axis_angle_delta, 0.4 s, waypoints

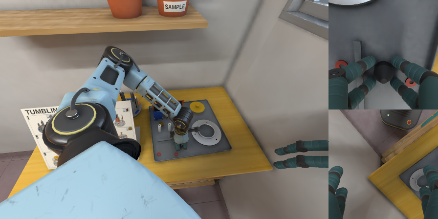R 402 -99 1161, 0 0 -100, -29 96 0, 112, tips 19 -66 131, 19 66 131, -19 66 131, -19 -66 131. L 352 237 840, 0 0 -100, -50 -87 0, 22, tips 19 19 131, 19 -19 131, -19 -19 131, -19 19 131. Base. Head 49 50. Camera 104 59 1467, 42 49 -77, 76 -65 0

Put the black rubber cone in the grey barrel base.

right position: 0.0 0.0 0.0; rotation: -0.05 0.39 -0.92 0.5; index: 0.0 0.0 0.0; middle: 0.0 0.0 0.0
left position: 0.1 -0.1 0.0; rotation: -0.18 0.50 0.85 0.5; gripper: 0.9; thumb: 0.0 -0.7 0.0; index: 0.0 0.6 0.0; middle: 0.0 0.6 0.0; ring: 0.0 -0.5 0.0
base: 0.0 0.0 0.0
head: -0.1 0.0
